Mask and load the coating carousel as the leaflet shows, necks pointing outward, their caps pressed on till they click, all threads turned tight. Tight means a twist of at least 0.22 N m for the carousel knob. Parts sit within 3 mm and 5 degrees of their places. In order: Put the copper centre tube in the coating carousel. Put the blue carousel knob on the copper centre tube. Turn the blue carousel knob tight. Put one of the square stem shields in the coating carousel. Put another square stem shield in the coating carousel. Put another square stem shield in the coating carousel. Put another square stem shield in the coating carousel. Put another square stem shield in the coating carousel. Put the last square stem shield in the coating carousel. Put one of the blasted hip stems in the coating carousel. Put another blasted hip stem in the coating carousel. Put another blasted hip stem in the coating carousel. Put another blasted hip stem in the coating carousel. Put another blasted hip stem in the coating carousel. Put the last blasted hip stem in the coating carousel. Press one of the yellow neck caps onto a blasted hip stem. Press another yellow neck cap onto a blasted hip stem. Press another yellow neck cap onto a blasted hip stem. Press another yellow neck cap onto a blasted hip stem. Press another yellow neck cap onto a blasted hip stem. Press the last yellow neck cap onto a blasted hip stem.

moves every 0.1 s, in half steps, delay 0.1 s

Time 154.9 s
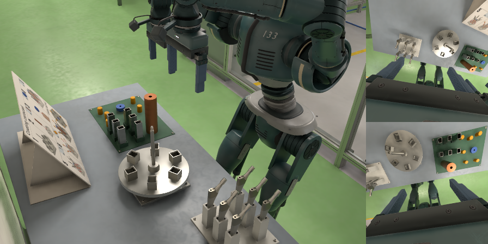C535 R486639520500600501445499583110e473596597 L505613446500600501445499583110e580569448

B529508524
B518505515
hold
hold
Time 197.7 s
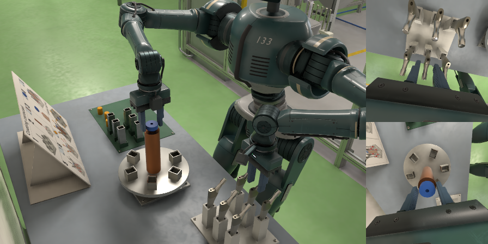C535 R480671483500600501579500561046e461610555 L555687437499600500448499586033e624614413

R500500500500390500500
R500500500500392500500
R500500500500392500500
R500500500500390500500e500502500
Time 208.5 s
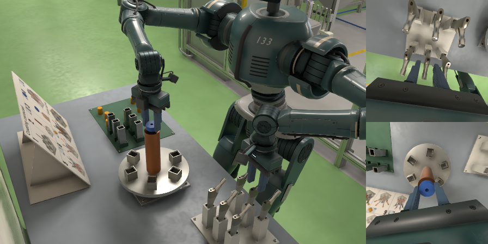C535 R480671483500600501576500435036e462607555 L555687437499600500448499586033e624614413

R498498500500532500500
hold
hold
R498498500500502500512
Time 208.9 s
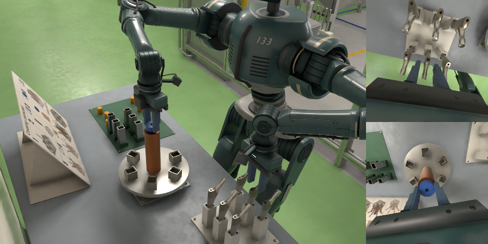C535 R480671483500600501563501422036e462606555 L555687437499600500448499586033e624614413

hold
hold
hold
R502496500
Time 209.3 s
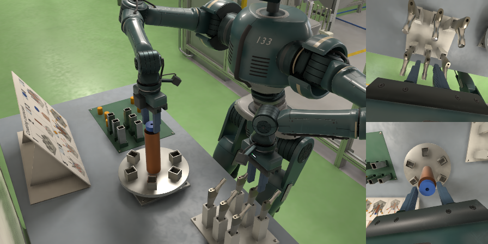C535 R480671483500600501562501422048e462606555 L555687437499600500448499586033e624614413

R502478500
R498460504500500500485
R482452526500502500500
R466460550500504500500
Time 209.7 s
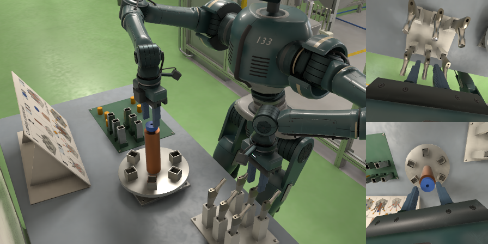C535 R479665484500600501562501422040e462604556 L555687437499600500448499586033e624614413

R453494568500506500500
R445528575500506500500
R443546577500506500500e487518580
R443550577500506500500e491522580
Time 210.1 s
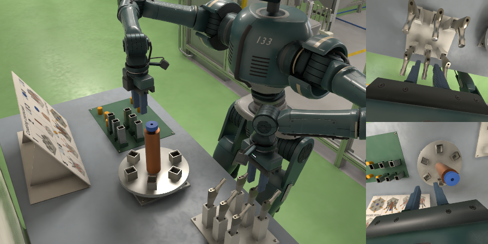C535 R469666499500600500559500419033e459604571 L555687437499600500448499586033e624614413

R445550577500506500500
R445552575
R447558574502504500500
R451564568502506500500
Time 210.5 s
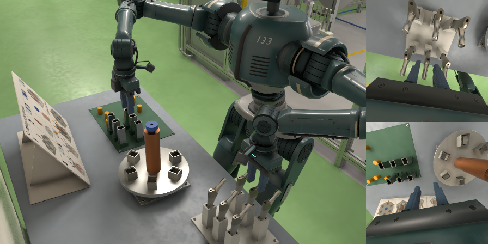C535 R457677516500600500556500417033e458610588 L555687437499600500448499586033e624614413

R457576560500506500500
R466580548500506502500
R478574530
R488560512500504500500e498518496
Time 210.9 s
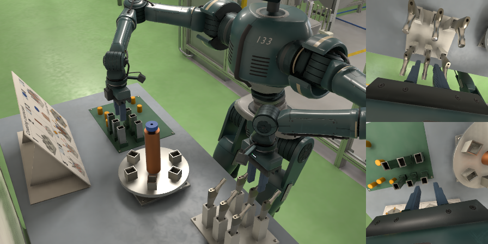C535 R449694528500600501552501415033e459618599 L555687437499600500448499586033e624614413

R496538504e498508494
R500514500
hold
R500500500
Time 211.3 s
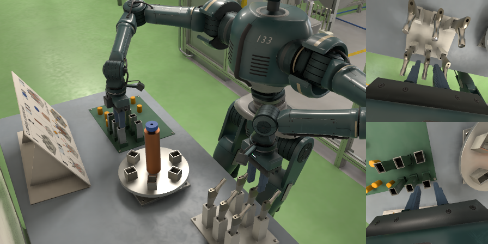C535 R448701529500600501551500414033e459620598 L555687437499600500448499586033e624614413

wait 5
R500504500
hold
hold
hold
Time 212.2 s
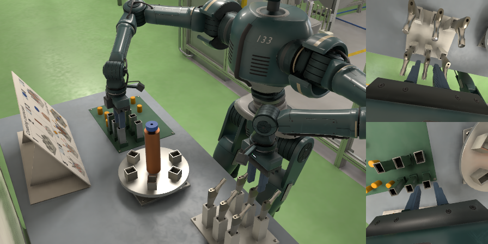C535 R448701529500600501551500414033e459621598 L555687437499600500448499586033e624614413

R502518502
R502536502
R500548502
R500552500
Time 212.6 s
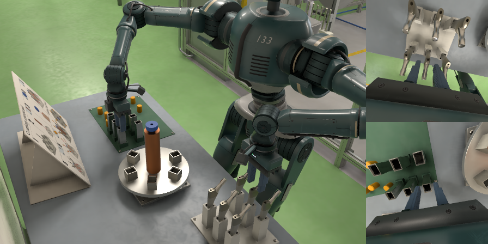C535 R448706529500600501551500414033e458622598 L555687437499600500448499586033e624614413

R500546498
R500536500
R500520500
hold
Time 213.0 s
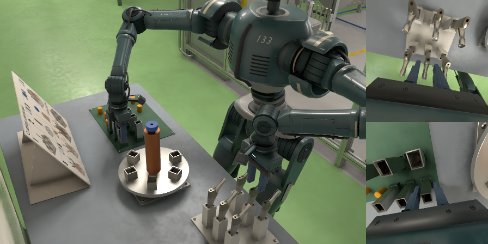C535 R448716529501600501551500414033e458627595 L555687437499600500448499586033e624614413

hold
R500500500500498500467
hold
hold
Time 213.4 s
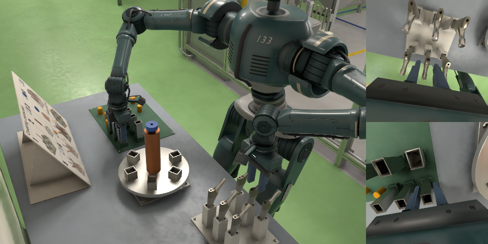C535 R448716529501600501552500414027e458627595 L555687437499600500448499586033e624614413

hold
hold
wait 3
R502482502
R502462500500502500500
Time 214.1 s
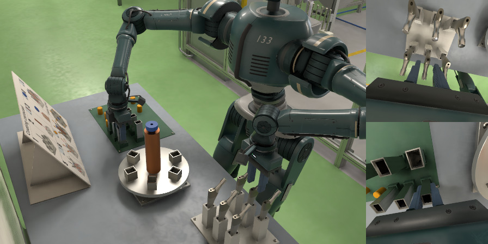C535 R448716529501600501552500414019e458627595 L555687437499600500448499586033e624614413

R504450490500514500500
R508448478500526500500e496476492
R514456466500532500500e496478480
R518462460500536500500e494482468
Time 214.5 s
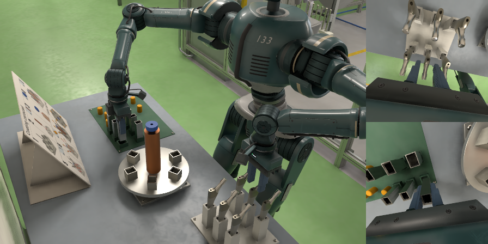C535 R449706527500600500542500409019e458623595 L555687437499600500448500586033e624614413

R518466454500536500500e494486466
R518468454500536500500
R518470454500536500500
R518470454500536500500
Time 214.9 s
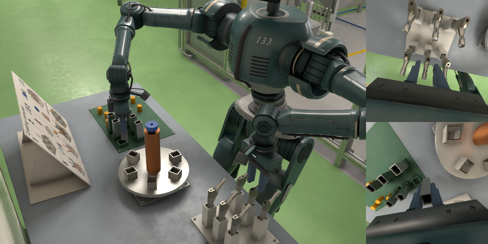C535 R453699518500600501516501401019e457620588 L555687437499600500448499586033e624614413

R520470454500536500500
R520470454500536500500
R520470452498534500500
R518474452500534500500
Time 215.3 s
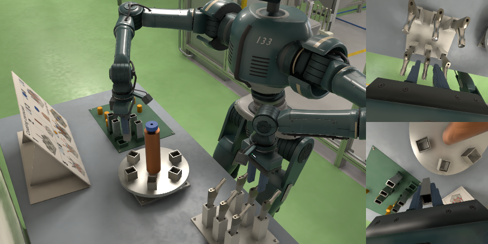C535 R457693508500600501489501401019e456618579 L555687437499600500448499586033e624614413

R520480452500536500500
R520488452500536500500
R516508462500532500500
R510528474500526500500
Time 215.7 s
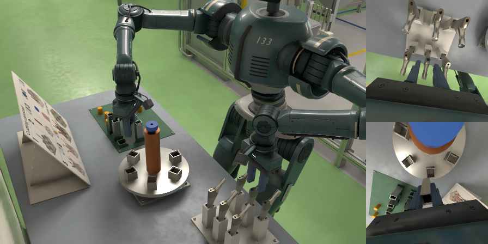C535 R461688497500600501462501407019e457616569 L555687437499600500448500586033e624614413

R506526486498514500500
R502512496
R500502500500500500500
hold
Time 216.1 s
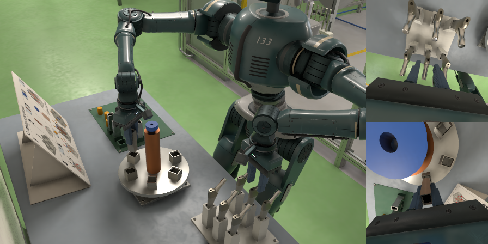C535 R463693493500600500451500413019e458618565 L555687437499600500448499586033e624614413

hold
hold
hold
R500506500
R500514500
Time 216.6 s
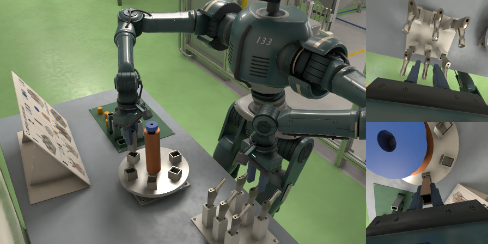C535 R463693493500600500451500413019e458618565 L555687437499600500448499586033e624614413

R500518500502500500500
R498518500
R498520502
R500522502
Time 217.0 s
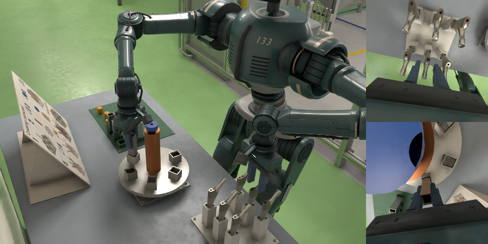C535 R463697493500600501451501413019e458620564 L555687437499600500448499586033e624614413

R500526500e500508496
R500528500e500510494
R500524500e500506494
R498516500
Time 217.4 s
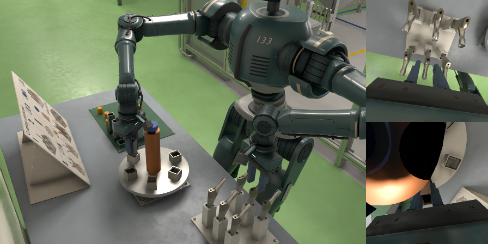C535 R463703493500600501451501413019e458622563 L555687437499600500448499586033e624614413

R498506500
hold
hold
R500504502500500500513
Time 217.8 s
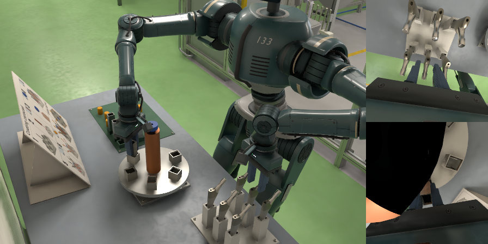C535 R463704493500600501451501413019e458623563 L555687437499600500448499586033e624614413

hold
R500502500
hold
R500496500
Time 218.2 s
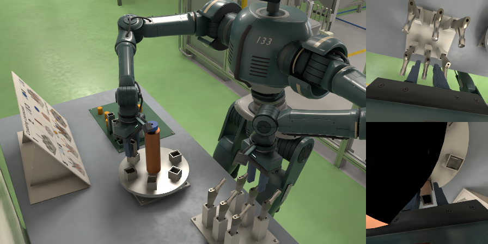C535 R463705493500600501451501413032e458623563 L555687437499600500448499586033e624614413

R500480500
R500458500
R500440500500496500500
R500432504500490500500
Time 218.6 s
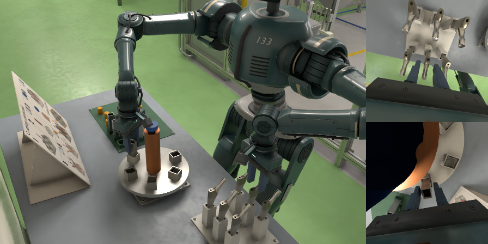C535 R463698494500600501452501412032e458621564 L555687437499600500448499586033e624614413

R492438518500480500500
R484454536500470500500
R478476550500466500500
R475496556502466500500
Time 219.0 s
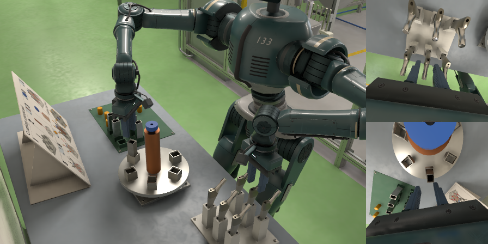C535 R460686499500600500468500405032e457615570 L555687437499600500448499586033e624614413

R473508558502466500500
R471514558500466500500
R473518558500466500500
R473518560500466500500
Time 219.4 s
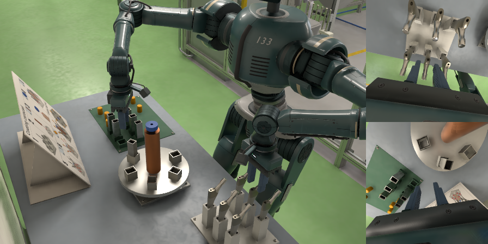C535 R454688511500600501493501400032e457616582 L555687437499600500448499586033e624614413

R473518558500466500500
R473518558500466500500e508504548
R473518558500466500500e510504546
R473518558500466500500e512504546
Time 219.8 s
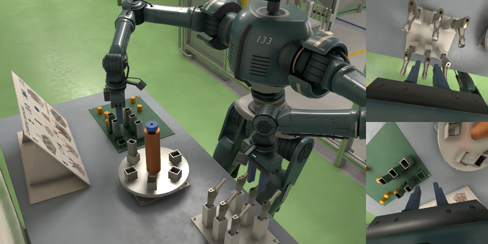C535 R448692524500600501520501402032e458618594 L555687437499600500448499586033e624614413

R475518558500466500500
R475520554500466500500
R480530546502470500500
R484534534502476500500
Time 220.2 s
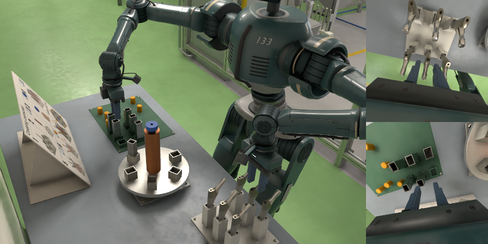C535 R443697536500600500544500410032e461619605 L555687437499600500448499586033e624614413

R492524516500486500500
R498512506
hold
hold
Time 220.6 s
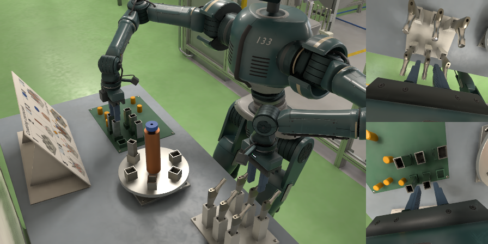C535 R442701540500600501552501415032e462621607 L555687437499600500448499586033e624614413

R500500498
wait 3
R500516500
R500534500
R500548500500502500500
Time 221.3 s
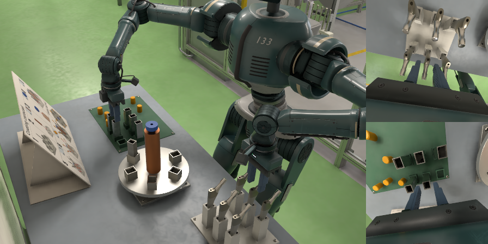C535 R442702540500600501552501414032e461622607 L555687437499600500448499586033e624614413

R500552500
R500546500
R500534500
R498518500
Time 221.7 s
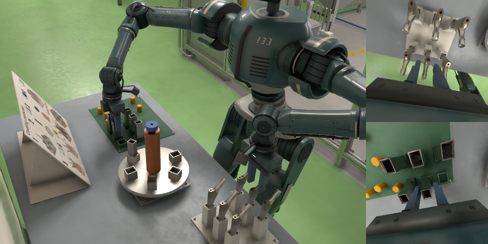C535 R442713540500600501551501414032e460626604 L555687437499600500448499586033e624614413

hold
hold
R502500500500500500468
hold
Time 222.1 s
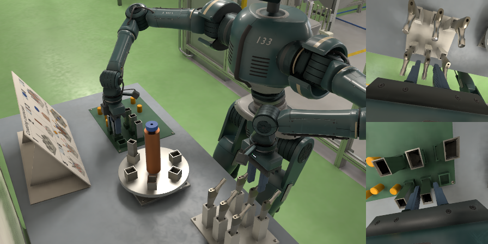C535 R442715540500600501551501414032e460627604 L555687437499600500448499586033e624614413

R500500500
hold
hold
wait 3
R500482500
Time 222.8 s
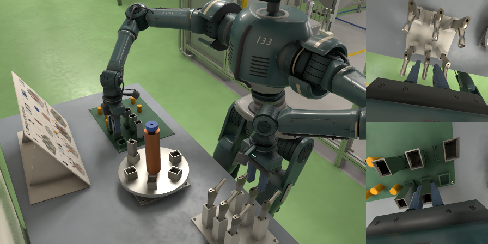C535 R442715540500600501551500414019e460627604 L555687437499600500448499586033e624614413

R500462496
R502448478
R504446454e488478472
R507452426e485476446
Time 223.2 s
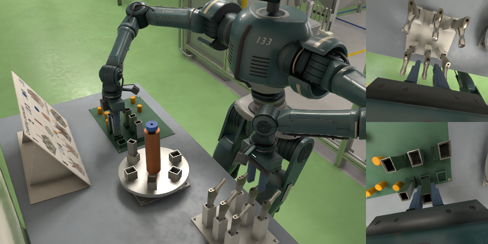C535 R442709538500600501551501414019e460624604 L555687437499600500448500586033e624614413

R507462410
R509466404
R513468400
R515468400
